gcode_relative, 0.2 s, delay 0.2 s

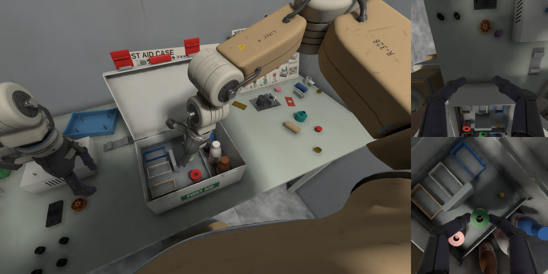R 359 -83 114, 20 18 -96, 69 -72 1, 27, tips 0 -22 146, 0 22 146. L 357 179 173, 0 0 -100, 100 0 0, 49, tips 0 33 146, 0 -32 146. Base. Camera 88 -28 566, 56 -23 -79, -38 -92 0

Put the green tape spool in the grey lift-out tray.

T1 G91 G1 X0.0 Y0.1 Z-0.7 A0.0 B0.0 C0.0 S12.5
T2 G91 G1 X0.0 Y0.0 Z0.0 A0.0 B0.0 C0.0 S48.9
